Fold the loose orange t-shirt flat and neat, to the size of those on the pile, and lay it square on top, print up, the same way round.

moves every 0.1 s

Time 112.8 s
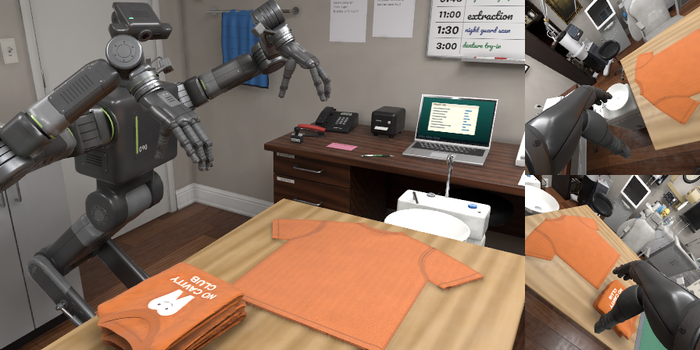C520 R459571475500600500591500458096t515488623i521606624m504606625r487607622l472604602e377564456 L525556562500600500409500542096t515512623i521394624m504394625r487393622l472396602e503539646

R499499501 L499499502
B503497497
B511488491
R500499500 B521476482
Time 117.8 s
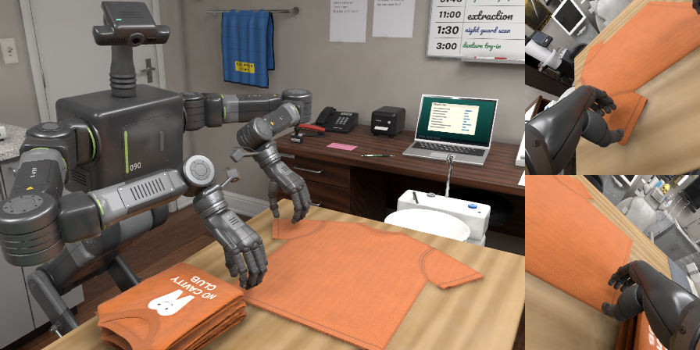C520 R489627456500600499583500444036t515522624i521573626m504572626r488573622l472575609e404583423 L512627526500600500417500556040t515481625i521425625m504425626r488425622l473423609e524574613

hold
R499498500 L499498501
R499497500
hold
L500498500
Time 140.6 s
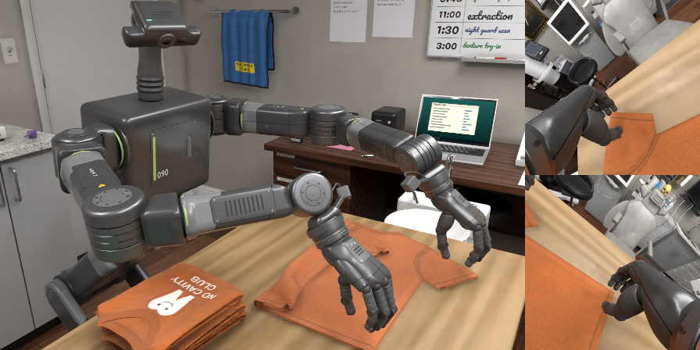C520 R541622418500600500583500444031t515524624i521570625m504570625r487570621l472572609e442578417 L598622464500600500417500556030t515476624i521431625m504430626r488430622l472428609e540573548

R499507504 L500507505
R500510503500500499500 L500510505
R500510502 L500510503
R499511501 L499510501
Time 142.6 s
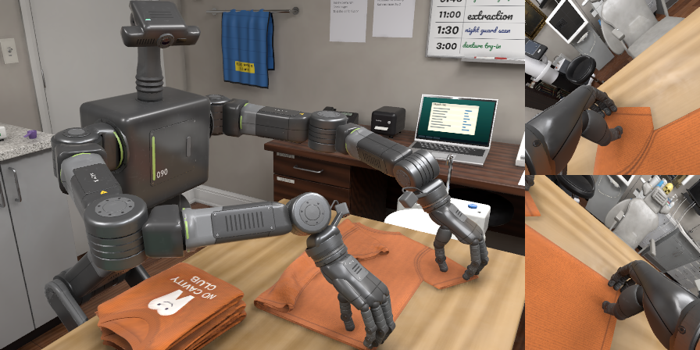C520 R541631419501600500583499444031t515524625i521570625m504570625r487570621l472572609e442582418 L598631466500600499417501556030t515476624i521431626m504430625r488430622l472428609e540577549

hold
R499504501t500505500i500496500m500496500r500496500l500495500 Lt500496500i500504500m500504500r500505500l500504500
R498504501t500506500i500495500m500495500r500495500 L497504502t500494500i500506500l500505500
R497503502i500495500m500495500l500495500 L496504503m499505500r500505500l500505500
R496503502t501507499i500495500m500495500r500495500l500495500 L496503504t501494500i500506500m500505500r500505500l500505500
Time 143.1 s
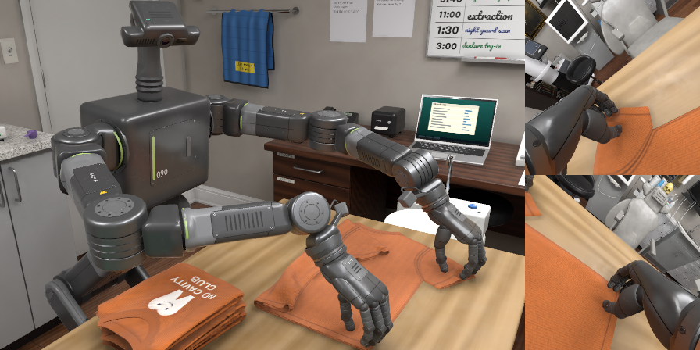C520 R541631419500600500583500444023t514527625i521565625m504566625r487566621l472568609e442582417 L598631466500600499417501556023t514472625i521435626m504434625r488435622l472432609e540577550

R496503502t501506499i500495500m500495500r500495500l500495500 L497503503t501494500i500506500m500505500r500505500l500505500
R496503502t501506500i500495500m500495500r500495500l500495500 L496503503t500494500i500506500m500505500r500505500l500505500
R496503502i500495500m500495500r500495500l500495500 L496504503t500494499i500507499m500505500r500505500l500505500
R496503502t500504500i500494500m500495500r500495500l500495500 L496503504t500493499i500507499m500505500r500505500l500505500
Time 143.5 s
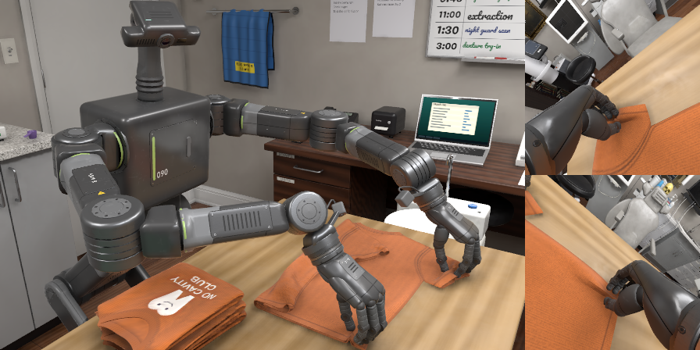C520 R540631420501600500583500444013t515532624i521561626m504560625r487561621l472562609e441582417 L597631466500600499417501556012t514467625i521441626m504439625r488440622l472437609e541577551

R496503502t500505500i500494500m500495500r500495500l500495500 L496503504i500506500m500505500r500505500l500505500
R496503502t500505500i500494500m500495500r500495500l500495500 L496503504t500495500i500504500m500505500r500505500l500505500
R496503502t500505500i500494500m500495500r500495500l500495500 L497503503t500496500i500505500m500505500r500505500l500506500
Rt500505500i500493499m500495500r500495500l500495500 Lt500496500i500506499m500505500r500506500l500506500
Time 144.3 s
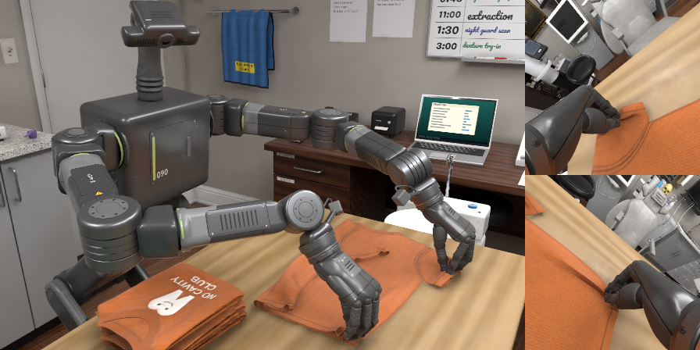C520 R538630421501600500583499444000t515538626i522552626m504551627r487549622l472550609e440582416 L595630467501600499417501556000t514461626i521448626m504449627r488452622l473450609e542577553

R497504501t504536482i497479490m501490493 L499504502t504466483i497520490m501510494l500501500
Rt505541478i497476488m501488493 Lt506460479i498523489m501512494
L499503502
R499503500 Lm502511494
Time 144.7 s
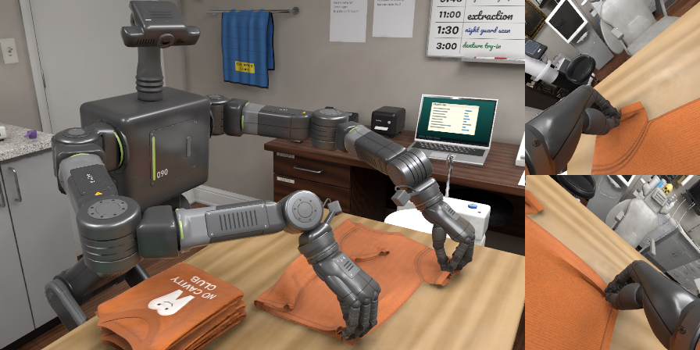C520 R538631421501600500583499444000t514541625i522551626m502551626r487547622l473549609e440582416 L595631468500600500417500556000t514459625i521449626m502450625r488453622l473451609e542577553

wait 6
Li497521489
hold
hold
hold
hold
hold
R499501500 L499500501500500500500
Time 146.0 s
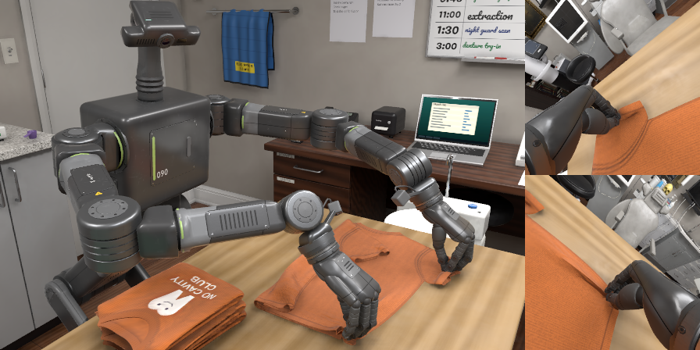C520 R538631421501600500583499444000t513541625i522551626m501551626r487547622l473549609e440582416 L595631468500600500417500556000t514458625i522452625m504449626r488453622l473451609e542577554

R498500500 L498496502499500499500
R498498500499500499500 L497492503
R497496501 L495487505499500498500
R496494501498500498500 L492484506499500498500
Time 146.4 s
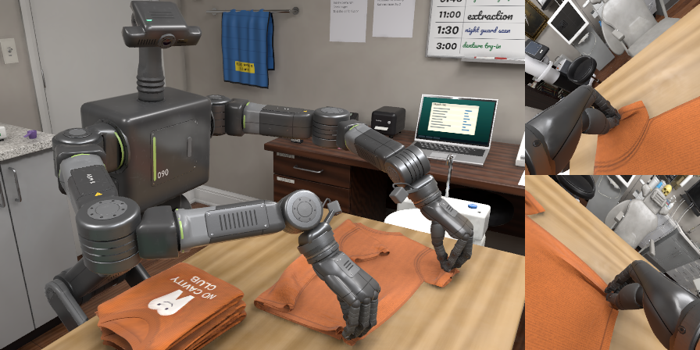C520 R538630421501600499583498444000t513541625i522551626m501551626r487547622l473549609e439582416 L594628468502600499417502556000t514457624i522452625m504448626r488453622l473451609e543576556

R495492502498500498500 L491482508498500497500
R494491503497500497500 L487480509497500497500
R493490505497500495500 L484476512497500495500
R490489507496500494500 L477472516496500494500
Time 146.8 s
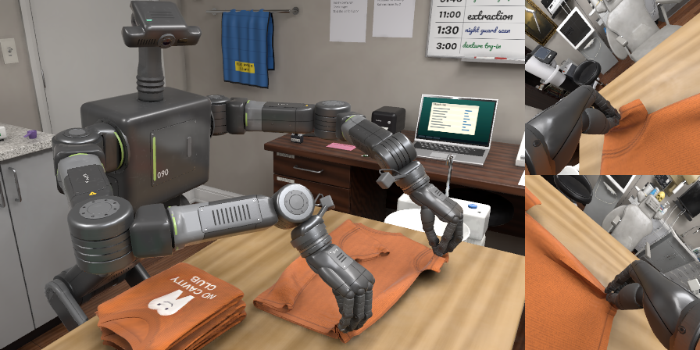C520 R536627422506600495583492444000t513541625i522551626m501551626r487547622l473549609e436581414 L590620472507600495418508556000t514457624i522452625m504448626r488453622l473451609e545572565

R487488508496500493500 L471469520496500494500e504485532
R487489510496500493500 L466469522496500494500e502484534
R487490509495500493500 L464473524496500493500
R490494507495500493500 L466484523496500493500
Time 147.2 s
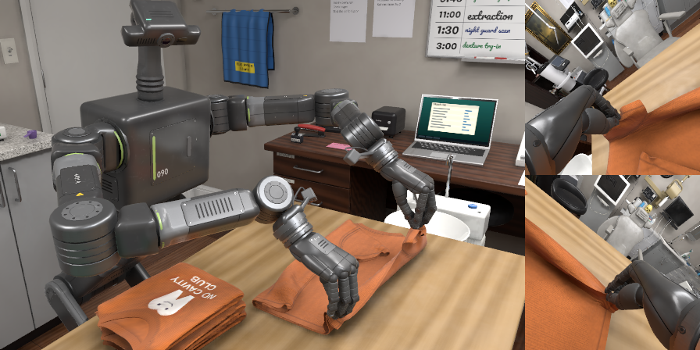C520 R532623425515598490581482445000t513541625i522551626m501551626r487547622l473549609e431581412 L579610479515598490419518555000t514457624i522452625m504448626r488453622l473451609e546567579

R493497504495500494500 L470494521496500494500
R495500503496500494500 L472504519496500494500
R496501502496500494500 L473510518496500494500
R496503502496500494500 L475514516496500494500e499510516
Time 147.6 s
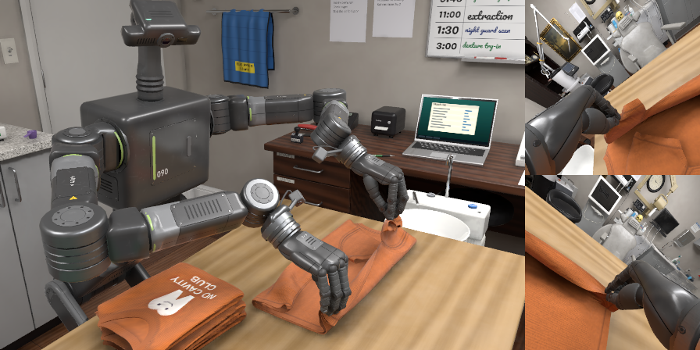C520 R530622426524596483579470446000t513542625i522551626m501551626r487547622l473549609e427583411 L567609488526595483421531553000t514457624i522452625m504448626r488453622l473451609e546569588

R497503502496500494500 L477516515496500495500e499510513
R498502502496500494500 L480516513497500495500e499511511
R499502501497500495500 L482517512497500496500e499513509
R499503501497500496500 L485515510497500496500e499512507
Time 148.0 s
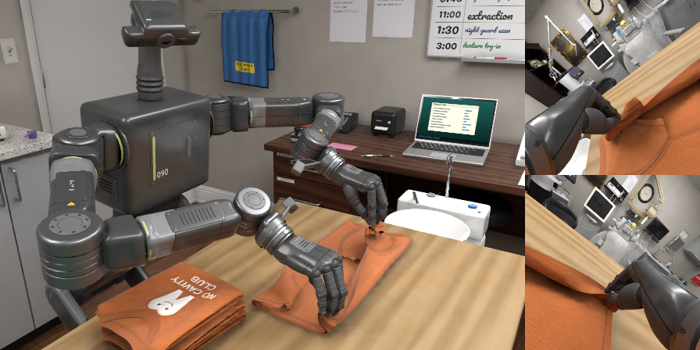C520 R530623427532592478576461448000t513542625i522551626m501551626r487547622l473549609e426586411 L559615493533592478424539552000t514457624i522452625m504448626r488453622l473451609e545574593

R499505501498500496500 L486518509498500497500e499513505
R500504501498500496500e502490499 L488517507498500497500e498512504
R500505501498500497500e506472498 L490516507498500497500
R502504503498500497500e514455500 L493515506498500497500
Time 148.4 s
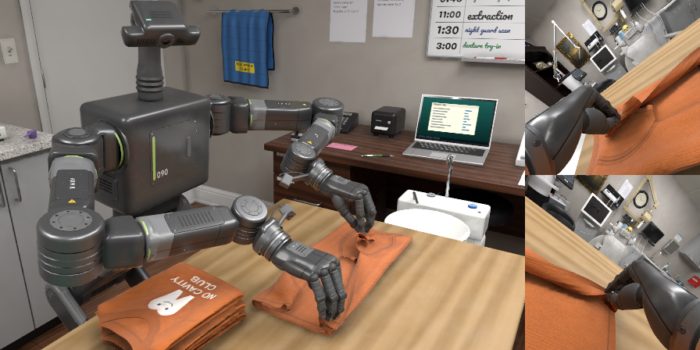C520 R530626427536590475574456450000t513541625i522551626m501551626r487547622l473549609e426582410 L554622496537590475426544550000t514457624i522452625m504448626r488453622l473451609e545579595

R500504500498500498500e516448503 L494514505499500497500
R499501497e511461504 L496508503
Re504484502
R498499499
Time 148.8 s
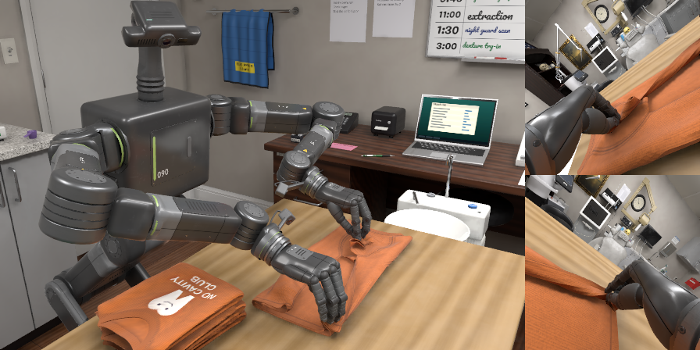C520 R530627426538589474573454450000t513542625i522551626m501551626r487547622l473549609e430568411 L553626497539588474427547550000t514457624i522452625m504448626r488453622l473451609e544582595

hold
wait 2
R499499500
hold
R499498500t506533483i497481491m503491495r500502500l499503501 L499499500500500501500t505468483i497517492m501509495r500498500l499497500
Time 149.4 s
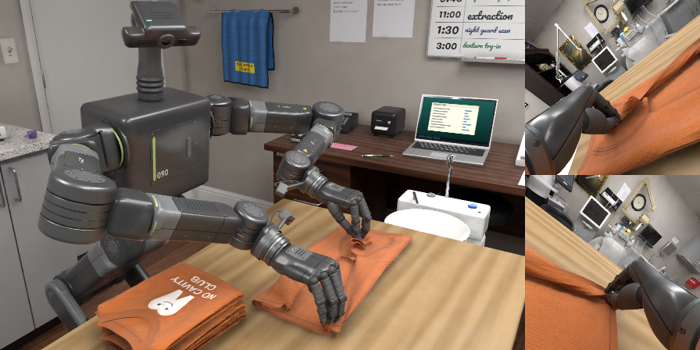C520 R530627426538589474574454450000t513542625i522551626m501551626r487547622l473549609e430568411 L553626497539589474427546550000t514457624i522452625m504448626r488453622l473451609e544582595

R499497501502500502500t504511494i499500499m502505499r499512502l497511502 L499497500501500503500t502491495i500499499m500494499r499488501l496485502
R499495501503500505500t502481500i500523501m501524500r499529502l498529502 L499495501503500505500t501520501i501474503m500479501r498471502l496472502
R499494501504500506500t502470501i499533500m502532501r499531501l500531500 L499494501504500505500t501532501i500467501m499469500r499470501l501469500
R499494501504500505500t502463500i499531498m502526499r501521499 L500495500504500506500t501537501i500469499m500473499r501480499l503477498
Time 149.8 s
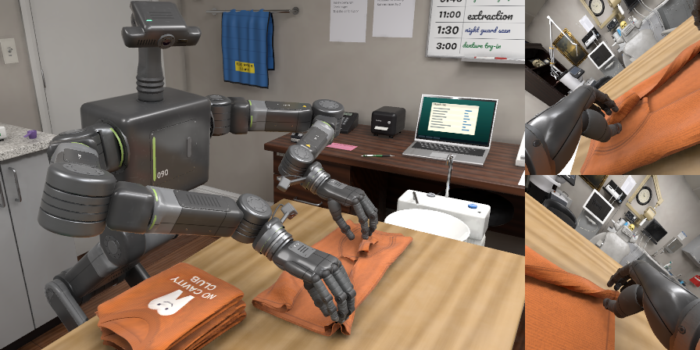C520 R530626427532592478576461448038t515522625i522575627m503577627r486576624l471578611e430565412 L552625497533592478424540552037t515477625i522426627m504424626r486424624l470422611e545580595

R500494501504500505500t500479499i499517498r502509498l502510498 L500495500504501506500t500521500i498484498m500486499r502491498
R500495500504500506500t500492499i500505499r501507498l501506498 L499495500503501506500t500508499r501493498l501494499
R500495500504500506500m500501500 L499495500503500505500r500494499
R500495500503501505500t500501500i500499500 L500495500504500505500
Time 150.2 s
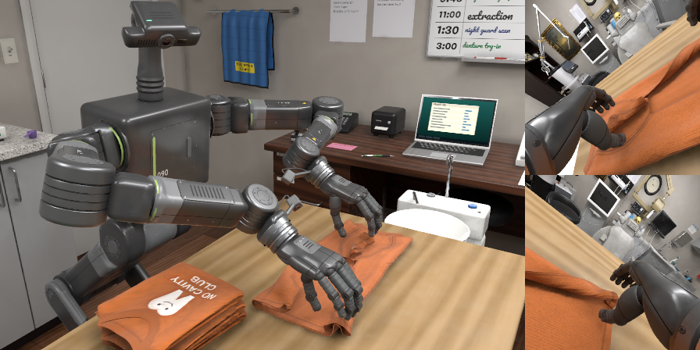C520 R530624427526595482579469447061t515508624i521585625m504584625r487584622l472585609e431562412 L552624497526595482422532553060t515490624i521416626m504415625r487417621l472413610e545577595

R500496501503500505500t500501500r500501500 L500495499504500506500
R500496500504500506500i500499500 L500495499504500507500
R501496500506500508500 L501496499505500508500e501489495
R502496499507500510500 L502496498507500510500
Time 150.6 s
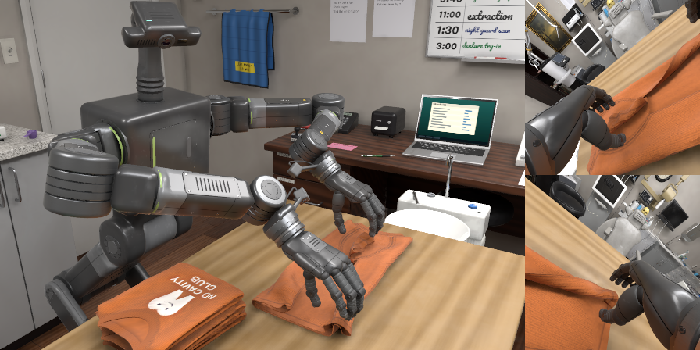C520 R530623427515598490581481444060t515509624i521584625m504584625r487585622l472586609e432559413 L553622497515598489419519555060t515490624i521416626m504416626r487415621l472413610e545574593

R503496499507500511500 L502496496507500510500
R504496498507500511500 L502496494507500511500
R505496498507500510500 L504496493507500511500
R505497498507500510500 L504496493507500510500
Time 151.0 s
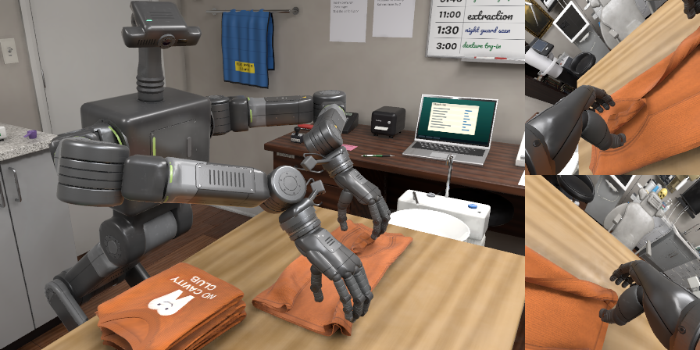C520 R531622426500600499582499443060t515509624i521584625m504584625r487585622l472586609e436556415 L554621495500600499417500556060t515490624i521416626m504416626r487415621l472413610e546570589

R506497498507500510500 L505496492507500510500
R506498497507500511500 L505497491507500510500
R507498497507500511500 L505498491508500511500
R505499498506500509500 L504498493506500509500
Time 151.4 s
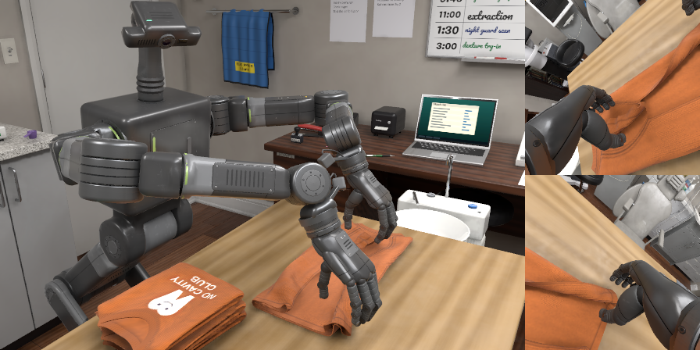C520 R534622425485598510581518444060t515509624i521584625m504584625r487585622l472586609e443557419 L555621492485598510419482555060t515490624i521416626m504416626r487415621l472413610e546569581

hold
R500498500501500501500 L500498499
R498498500
hold
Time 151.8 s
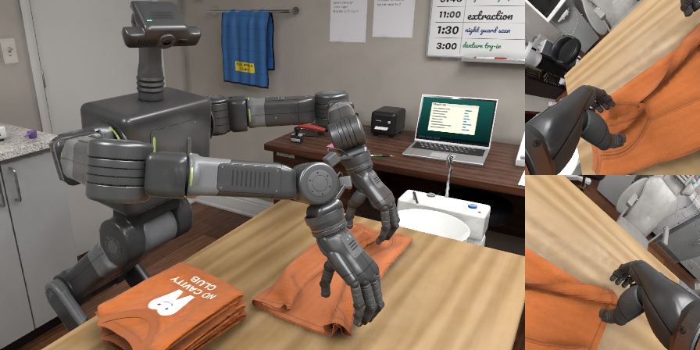C520 R534622425483598512581521445060t515509624i521584625m504584625r487585622l472586609e445557420 L556620491483598511419480555060t515490624i521416626m504416626r487415621l472413610e546569579

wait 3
R499499500
hold
hold
R500505503 L497503500
R501512505 L495507499501500500500
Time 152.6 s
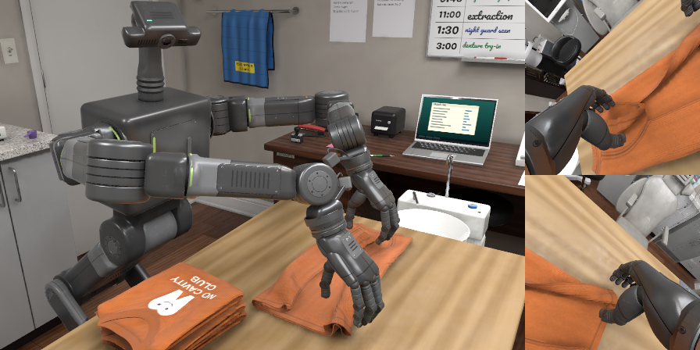C520 R534622425483598511581520445060t515509624i521584625m504584625r487585622l472586609e445558420 L555621491483598511419480555060t515490624i521416626m504416626r487415621l472413610e546569579

R501515507 L494509499
R501512507 L494507499
R500508506e504501503 L493505500e500499498
R499504505 L493503501
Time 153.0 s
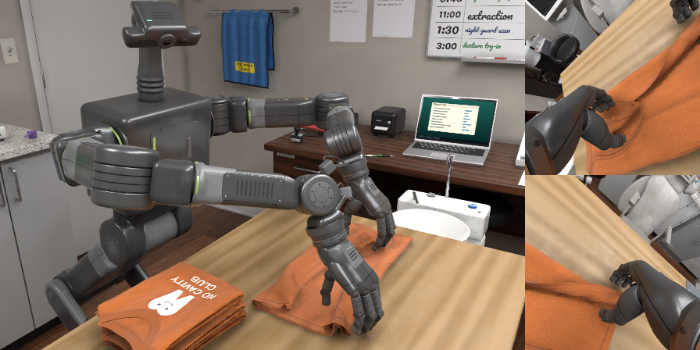C520 R535628428483598512581521445060t515509624i521584625m504584625r487585622l472586609e446560421 L553624490483598512419479555060t515490624i521416626m504416626r487415621l472413610e546570578

R497500504 L493501503500501500500
R495499504 L492500504
R493498504 L491500505
R492497505 L490499505
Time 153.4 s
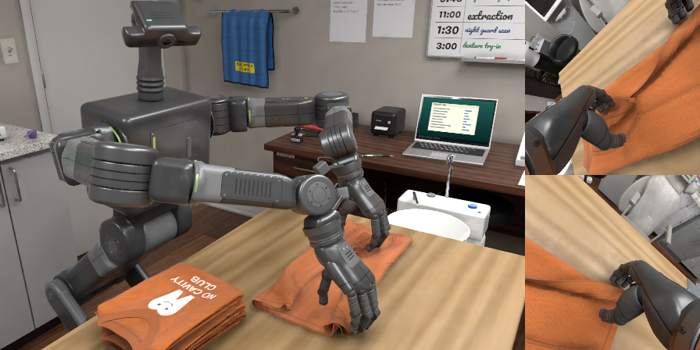C520 R534628429483598511581520445060t515509624i521584625m504584625r487585622l472586609e445559420 L551625491483598512420479556060t515490624i521416626m504416626r487415621l472413610e546570579

R491496505 L490499506
R491496504 L490499506
R492496504 L490499506
R492495504 L490499506
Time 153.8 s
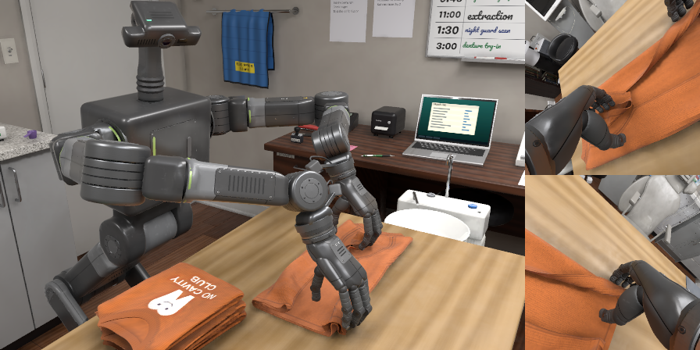C520 R530627431483598511581520445060t515509624i521584625m504584625r487585622l472586609e443557419 L547625494483598512420479556060t515490624i521416626m504416626r487415621l472413610e546570581

R492493504 L491499506
R492492503 L490499507
R492493504 L490498507
R491495505 L490498507
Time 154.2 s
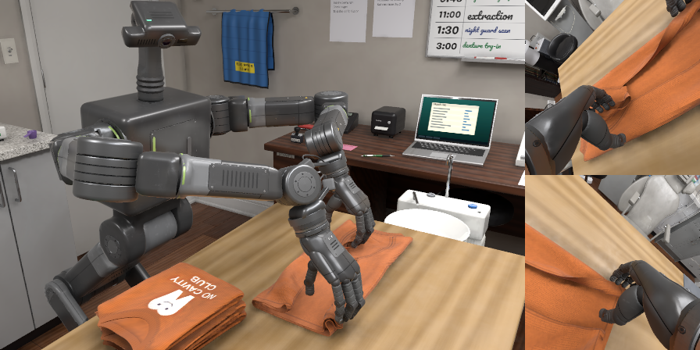C520 R528625432483598511581520445060t515509624i521584625m504584625r487585622l472586609e441556418 L543625496483598512420479556060t515490624i521416626m504416626r487415621l472413610e546570583

R490498505 L490498507
R489499505 L489499507
R487501506 L489499508
R486501507 L489499508
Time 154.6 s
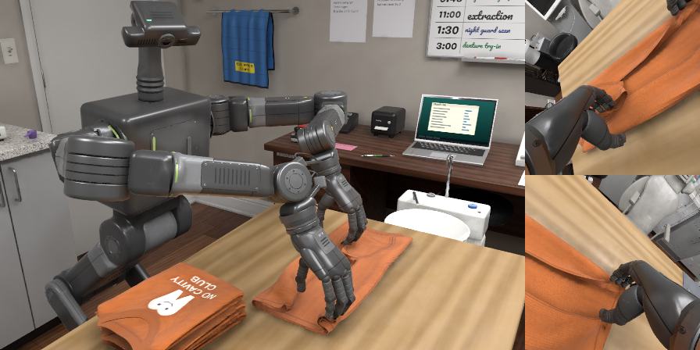C520 R524625434483598511581520445060t515509624i521584625m504584625r487585622l472586609e438555417 L540625499483598512420479556060t515490624i521416626m504416626r487415621l472413610e546570585

R486502507 L490498509
R487501507 L490498508e499496503
R487501507 L490498508
R487500507 L490498508
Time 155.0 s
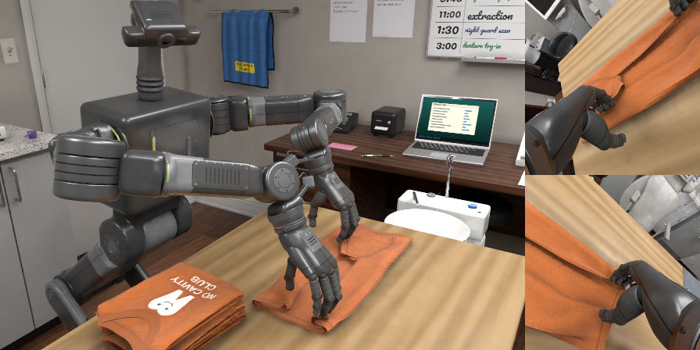C520 R518625437483598511581520445060t515509624i521584625m504584625r487585622l472586609e435554415 L535625502483598512420479556060t515490624i521416626m504416626r487415621l472413610e546569587

R487501507 L490499508
R487500507 L490498507
R487500506 L491498507
R488499506 L492498507
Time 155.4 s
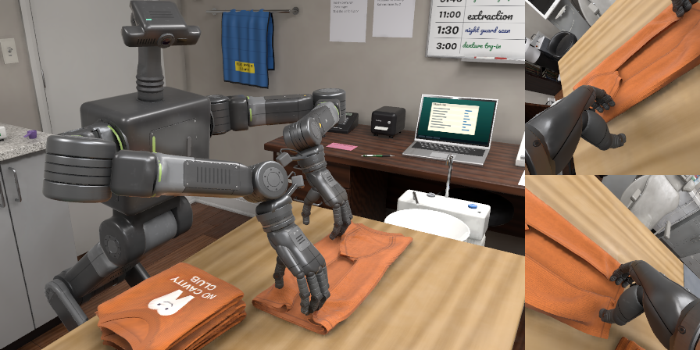C520 R513626440483598511581520445060t515509624i521584625m504584625r487585622l472586609e432554414 L532624505483598512420479556060t515490624i521416626m504416626r487415621l472413610e546569589

R492499504 L495499505
hold
L499499501
hold
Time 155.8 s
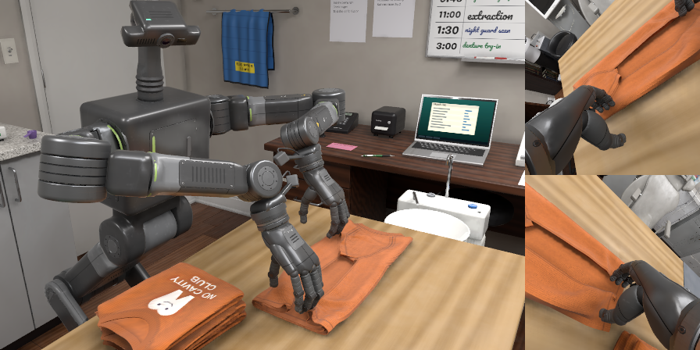C520 R511626441483598511581520445060t515509624i521584625m504584625r487585622l472586609e430554413 L531624507483598512420479556060t515490624i521416626m504416626r487415621l472413610e546569590

R499499501
hold
hold
R499498501 L499499500
hold
R499499501
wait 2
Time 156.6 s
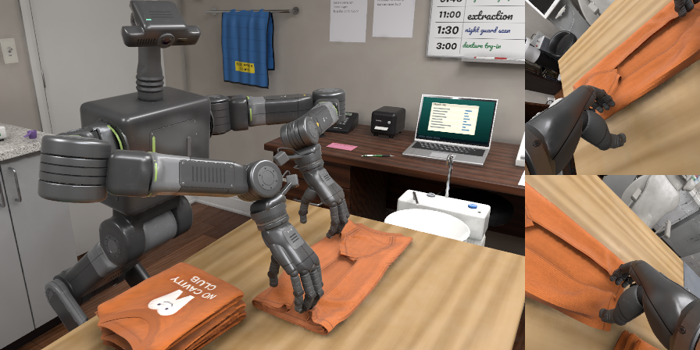C520 R511626441483598511581520445060t515509624i521584625m504584625r487585622l472586609e431554414 L530624506483598512420479556060t515490624i521416626m504416626r487415621l472413610e546569590

R498497501t500506500i500494500m500495500r500494500l501493500 L500494501500502499500t500493500i500505500m500506500r500506500l501505500
R497496502t500512500i500488500m500489500r500489500l501487500 L502489501499505499500t500488500i500510500m500511500r500511500l501510500
R496494502t500512500i500488500m500488500r500488500l500493500 L504485502499508498500t500488500i500512500m500512500r500512500l500510499
R496495502i500496500m500498500r500495500l500497500 L504484502499509498500t500496500i500502500m500501500r500505500
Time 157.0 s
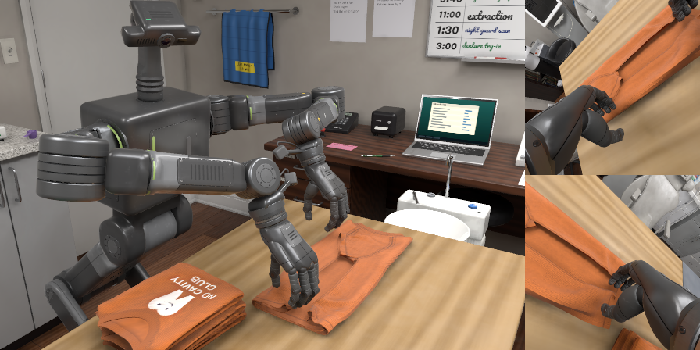C520 R511625441483598511581520445041t515519624i521574625m504575625r487575622l473576609e430554413 L532621507485598512423480560041t515481624i521425626m504425626r487425621l473422609e545568592

R496494502t500499500i500499500m500499500r500499500l500498500 L505482502498510498500t501485497i500507498m500504498r500504500l500504500
R496494502t500501500i500499500m500498500r500498500 L506482502498510499500t500499500i500502500m500502500
R496493503500500499500t501511498i500493499m500495499 L508484503498511498500t500493499i500507499m500504499r500502500
R497492503t500501500i500499500m500498500 L509487503498512498500t501485496i500512498m500507499l500501500
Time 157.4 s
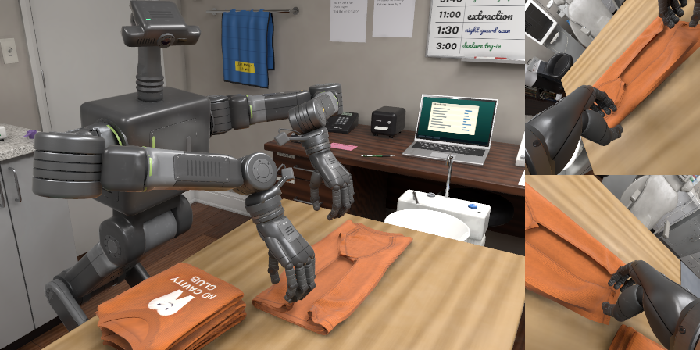C520 R509623442484598511581520445030t516526624i521569625m504571625r487572622l473574609e429553413 L535614508490599512433484573029t516473623i521431625m504429625r487428621l473426609e544566596

R497491502t500507499i500496500m500498500 L510491503498514498500t499503501i500499500m500501500
R498491502t499496501i500502501m500500501 L511496503498515499500m500499501
R498492502499500499500 L512498503498517499500e496501514
R499491501 L513499503497518500500
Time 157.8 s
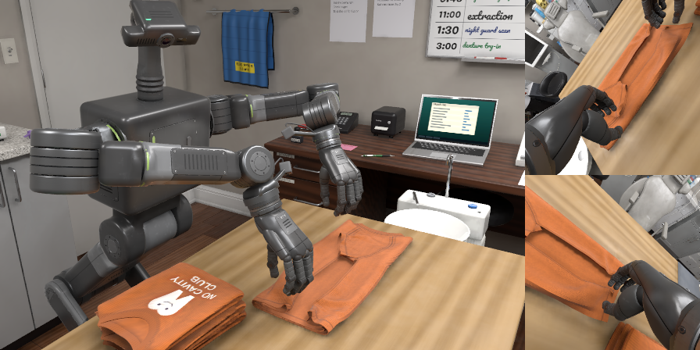C520 R509620443485598511581519445032t515524624i521571626m504571626r487572622l473574609e428551413 L540612509494599511451487586032t514476624i521429625m504429625r487428621l473426609e543567602

R499490501499500498500 L514499503497519500500
R500490501t500499500 L515500504498519500500
R500490501499500498500 L517499503498520500500
R500490501 L517499503498520500500
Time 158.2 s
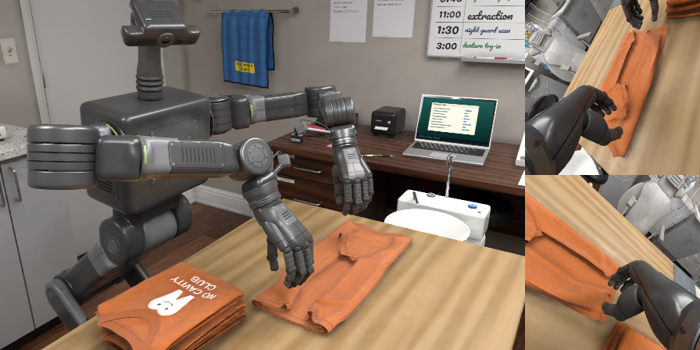C520 R509616443487599510582516444033t515523624i521571626m504571626r487572622l473574609e427550413 L547613510496599509476490597033t514477625i521429625m504429625r487428621l473426609e542569606

R499490501499500499500e499493502 L518500503498520500500
R499490501499500499500e499493502 L519500504497520499500
R500490501499500498500e500495502 L520500504497519499500
R500490501499500498500e498495501 L520500504498519500500
